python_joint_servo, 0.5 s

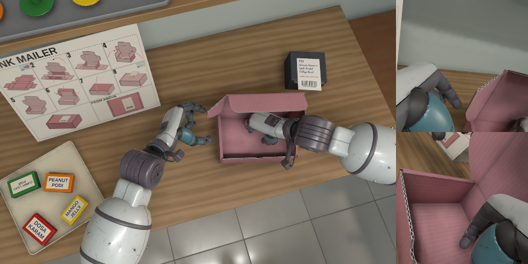R joints 103 38 -78 96 59 -60 28, 827 -59 22, 0 -1 -100, 85 52 -1, 21, tips 19 28 153, 23 84 153, 9 54 91. L joints 95 47 -61 89 89 -41 43, 878 113 135, -6 -76 -65, -100 8 0, 46, tips 22 -12 153, 22 -103 155, 8 -54 93. Torso joints 384. Camera 619 225 1007, 26 -10 -96, -29 -96 2
right.servo_j([1.805, 0.666, -1.354, 1.671, 1.037, -1.046, 0.495])
right.gripper.move(0.021)
right.move_thumb(0.019, 0.028, 0.153)
right.move_index(0.023, 0.084, 0.153)
right.move_middle(0.009, 0.054, 0.091)
left.servo_j([1.656, 0.814, -1.067, 1.554, 1.559, -0.723, 0.748])
left.gripper.move(0.046)
left.move_thumb(0.022, -0.012, 0.153)
left.move_index(0.022, -0.103, 0.155)
left.move_middle(0.008, -0.054, 0.093)
torso.move(0.384)

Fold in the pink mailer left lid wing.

right.servo_j([1.790, 0.664, -1.362, 1.662, 1.027, -1.031, 0.497])
right.gripper.move(0.017)
right.move_thumb(0.022, 0.032, 0.153)
right.move_index(0.023, 0.085, 0.154)
right.move_middle(0.009, 0.054, 0.085)
left.servo_j([1.601, 0.863, -1.078, 1.695, 1.461, -0.614, 0.945])
left.move_index(0.022, -0.102, 0.155)
left.move_middle(0.009, -0.054, 0.093)
